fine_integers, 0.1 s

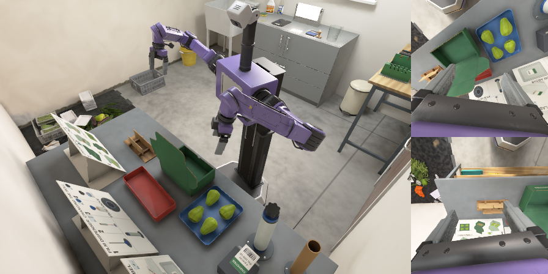R 415 -335 371, 20 10 -98, -43 91 0, 94. L 412 340 373, 20 -10 -97, 42 91 0, 94. Base. Camera 772 924 1066, -33 -64 -70, -88 47 -1
41520,-33546,37121,-6364,28542,773,9400,41232,34000,37295,6313,28514,-739,9400,0,0,0

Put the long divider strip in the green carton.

41488,-33584,37126,-6361,28526,775,9400,41211,33960,37313,6313,28517,-722,9400,-175,-8,952
